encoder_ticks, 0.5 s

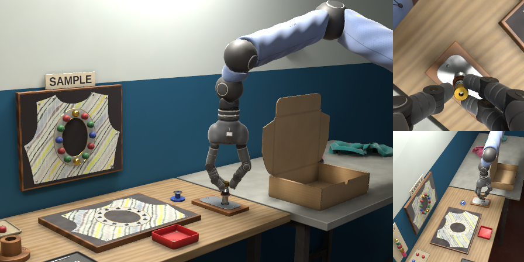R joints 114 16 -109 102 -74 20 148, 725 37 82, 0 0 -100, 90 45 0, 10, tips 0 -17 177, 15 15 179, -15 15 178. Torso joints 496. Camera 10 1419 526, 50 -84 -19, -86 -51 2
3349,2233,809,3210,1208,2279,3736,10,0,-17,177,15,15,179,-15,15,178,496

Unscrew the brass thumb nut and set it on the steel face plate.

3395,2218,746,3214,1273,2311,3122,0,0,-1,170,15,2,174,-15,5,174,495
